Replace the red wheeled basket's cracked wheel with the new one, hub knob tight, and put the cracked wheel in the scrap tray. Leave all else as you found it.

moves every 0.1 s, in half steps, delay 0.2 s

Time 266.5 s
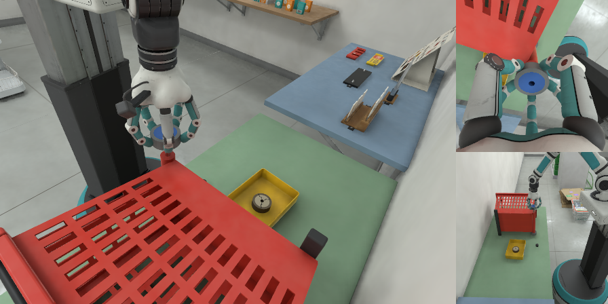C542 R472584350500600500471500596053t500464646i533489646m520527646r479527646l467489646e440442406

R498510501
R498510501
R498510501
R498508501
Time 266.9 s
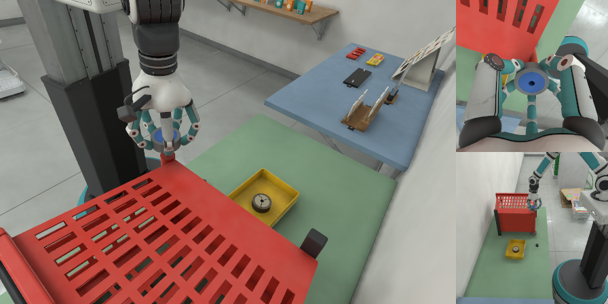C542 R472586350500600500471500596053t500464646i533488646m520527646r480527645l467489646e441443405

R498508501m488483491l521504491
R498508501
R498510501
R499512503
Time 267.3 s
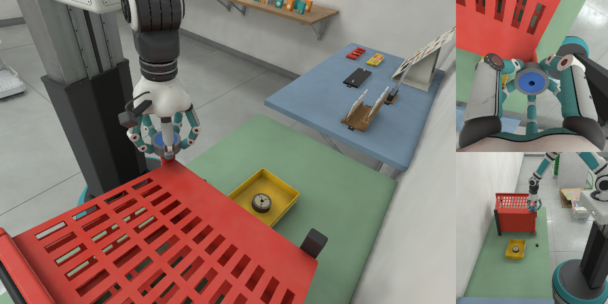C542 R472589350500600500471500596053t500464646i533488646m520527646r480527645l467489645e442445404

R498498501
hold
Rm489484492r511484492
hold
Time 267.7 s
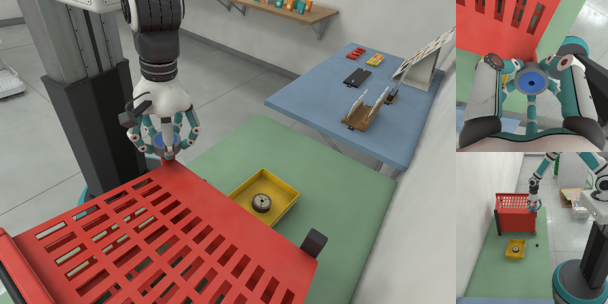C542 R472589350500600500471500596052t500464646i533488646m520527645r480527645l467488645e442445404

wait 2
R498498504
R497500507
R497502507
hold
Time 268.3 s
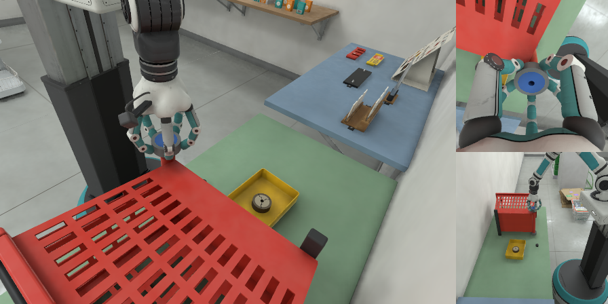C542 R472589350500600500471500596053t500464646i533488646m520527645r480527645l467488645e442445404

R497498502
R496498501
hold
R496498498
R498498497
R499498498
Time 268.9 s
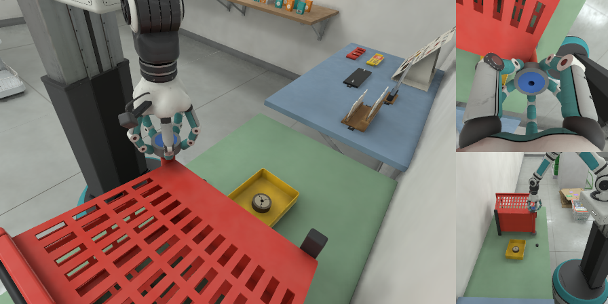C542 R472589351500600500471500596053t500464646i533488646m520527645r479526645l467488645e442445404

R502498499
hold
R503498501
R501498502i478505491r511484493
R502498503
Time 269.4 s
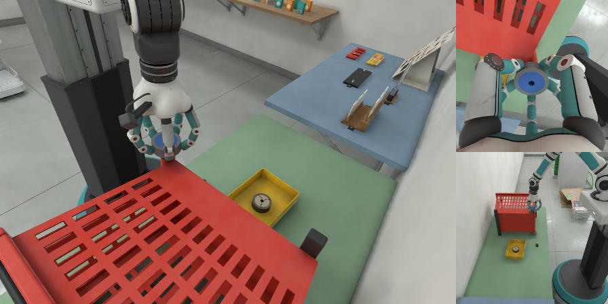C542 R472589350500600500471500596053t500464646i533488646m520527645r480527645l467488645e442445404

R501498504
R498498504
R496498505
hold
R497498502
